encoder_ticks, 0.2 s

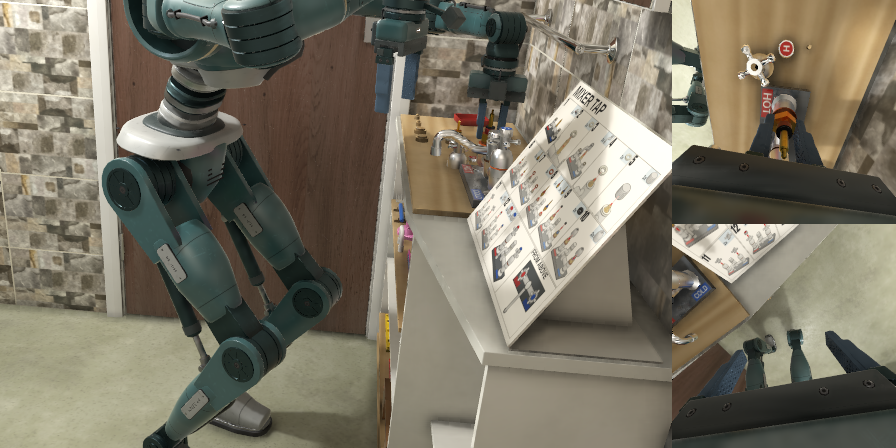R joints 91 37 -72 112 -83 107 -104, 397 -126 969, 0 0 -100, 0 -100 0, 110. L joints 80 48 -81 97 84 -92 154, 483 233 847, 0 0 -100, 96 26 0, 27. Torso joints 305. Base. Camera 751 -1168 1204, -36 85 -38, 91 41 7
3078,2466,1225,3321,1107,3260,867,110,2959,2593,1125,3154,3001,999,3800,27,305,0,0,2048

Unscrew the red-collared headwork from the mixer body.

3079,2466,1225,3321,1107,3260,868,110,2959,2596,1125,3160,2993,1001,3806,16,305,0,0,2048
